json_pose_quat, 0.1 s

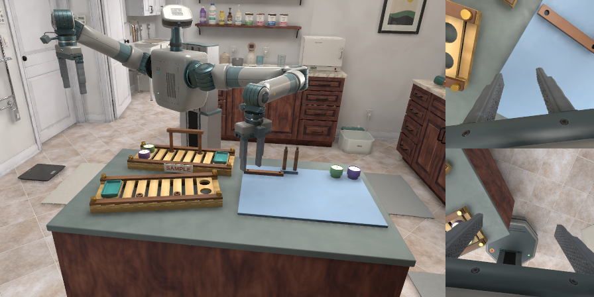R 602 1 318, 0 0 -100, 0 -100 0, 128. L 327 702 109, 0 -1 -100, -96 27 -1, 58. Base. Camera 1192 1304 636, -70 -59 -40, -66 75 2
{"right": {"position": [0.602, 0.001, 0.318], "rotation": [0.001, 1.000, 0.000, -0.001], "gripper": 0.128}, "left": {"position": [0.327, 0.702, 0.109], "rotation": [0.000, 0.603, -0.797, 0.004], "gripper": 0.058}, "base": [0.000, 0.000, 0.000]}

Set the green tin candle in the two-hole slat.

{"right": {"position": [0.603, 0.002, 0.318]}, "left": {"position": [0.264, 0.746, 0.108], "rotation": [0.002, 0.634, -0.773, 0.000]}}
